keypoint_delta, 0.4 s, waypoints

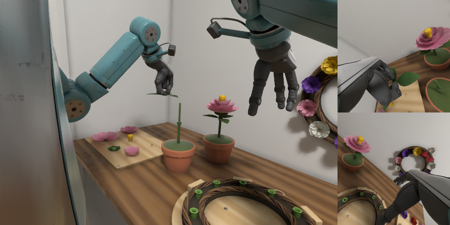R 210 83 416, 0 100 0, 82 0 57, 96, tips 15 -12 123, 21 106 124, 4 106 125. L -12 112 703, 0 100 0, -40 0 -92, 2, tips 18 -34 106, 19 -58 107, 6 -44 68. Base. Camera 327, 1 23 97, 100 -3 0

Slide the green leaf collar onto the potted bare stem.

R500500500 L520466471502500504499500496t500499499i500503499m500500500
